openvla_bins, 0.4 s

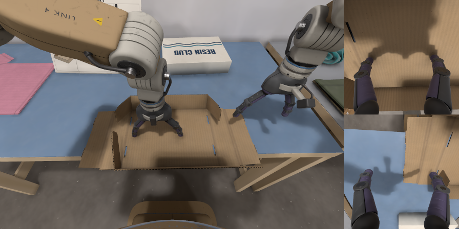R 267 -4 447, -1 62 79, -100 1 -2, 126, tips 0 -75 146, 0 74 146. L -47 62 484, 0 61 79, 100 -1 1, 126, tips 0 75 146, 0 -75 146. Base. Head 0 52. Camera 1235, 0 -61 -79

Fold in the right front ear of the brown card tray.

131 152 104 114 128 128 255 128 128 128 128 128 128 128 127 127 128 128 128 239 128 128 128 128 129 128 128 128 128 128 128
